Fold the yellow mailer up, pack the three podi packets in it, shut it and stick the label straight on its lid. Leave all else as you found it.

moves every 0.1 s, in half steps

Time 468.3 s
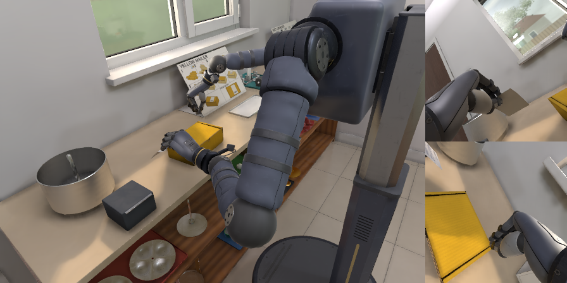C531 R475630528500600500400500498000t514539624i521548625m504549625r487551621l473553610e578576545 L458623453430547554537588472000t515458624i521446625m504446625r488449621l472449609e513602343

L539500592500500500500e518558576
L539500592t500493498e522552578
L539500592500500500500e524548581
L537500591e524540586
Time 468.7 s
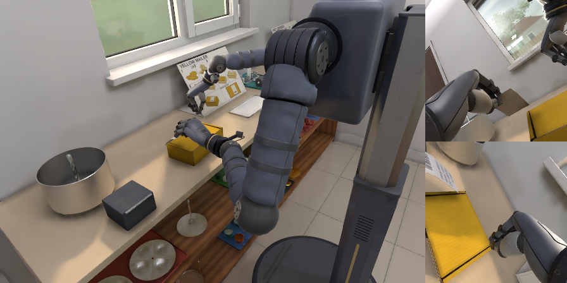C531 R475630528500600500400500498000t514539624i521548625m504549625r487551621l473553610e578576545 L466623471429547553537588472000t515458624i521446625m504446625r488449621l472449609e518614361

L539498592e523534588
L539498592500500500500e523528588
L537500591e524522590
L536500585e521514584
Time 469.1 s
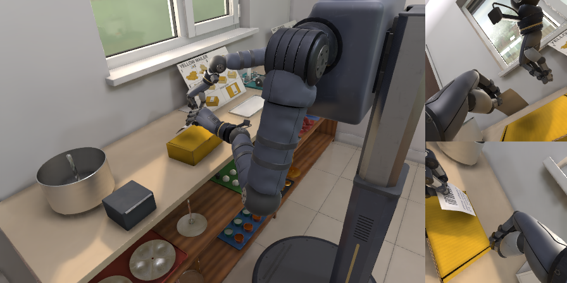C531 R475630528500600500400500498000t514539624i521548625m504549625r487551621l473553610e578576545 L475623494429547553537589472000t515458624i521446625m504446625r488449621l472449609e523620380

L524500552e513508552
Le505502516
L499500497501500498500
hold
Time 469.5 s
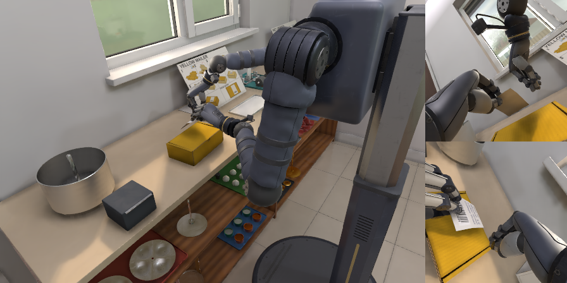C531 R475630528500600500400500498000t514539624i521548625m504549625r487551621l473553610e578576545 L478623501429547553537588472000t515458624i521446625m504446625r488449621l472449609e525621387

L500504500
L500522500
L500542500
Ri500501500 L504544497
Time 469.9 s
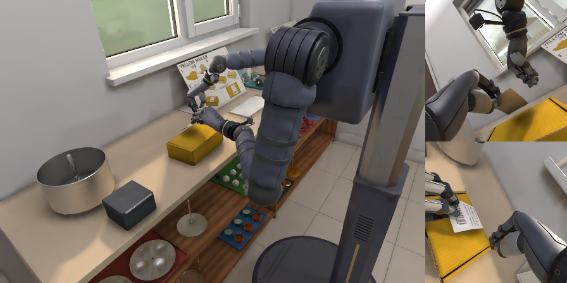C531 R475630528500600500400500498000t514539624i521548625m504549625r487551621l473553610e578576545 L478627500429547553538588472000t515458624i521446625m504446625r488449621l472449609e525621387

L507536495
L511532492
Rt501504499 L512532491
L513534489
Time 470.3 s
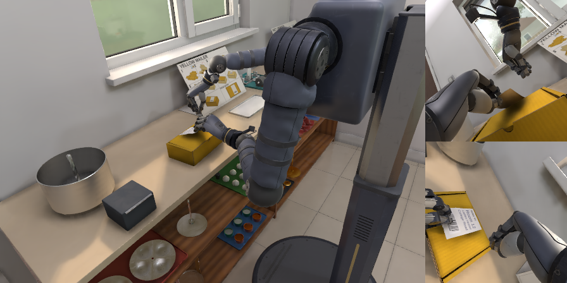C531 R475630528500600500400500498000t514539624i521548625m504549625r487551621l473553610e578576545 L480636499429547553538588472000t515458624i521446625m504446625r488449621l472449609e526621387

L512532491e497500496
L507520495
hold
hold
